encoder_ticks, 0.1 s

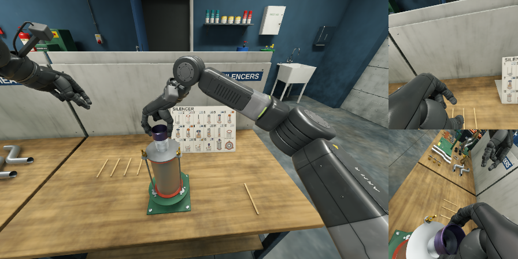R joints 100 13 -70 79 97 -75 -8, 487 79 365, 1 1 -100, 26 97 1, 47, tips 16 12 124, 24 73 125, 7 74 125, -10 43 56, -22 42 51. L joints 101 57 -61 90 78 -86 59, 555 312 447, 14 -40 -90, -94 -34 0, 11, tips 15 -28 124, 15 -65 125, 6 -44 74, -10 -41 66, -21 -40 59. Torso joints 280. Base. Head -5 31. Camera 108 -5 629, 82 -8 -56, -9 -100 1
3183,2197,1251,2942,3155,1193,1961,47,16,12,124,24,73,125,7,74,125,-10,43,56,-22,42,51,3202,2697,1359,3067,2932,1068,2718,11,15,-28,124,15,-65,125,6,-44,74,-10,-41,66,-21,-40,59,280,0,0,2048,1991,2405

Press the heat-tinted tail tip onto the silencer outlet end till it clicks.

3175,2199,1247,2948,3151,1197,1963,32,20,57,110,21,50,118,6,50,116,-10,43,56,-22,42,50,3203,2697,1359,3066,2932,1068,2717,12,15,-28,124,15,-65,125,6,-44,74,-10,-41,66,-21,-40,59,280,0,0,2048,1992,2405
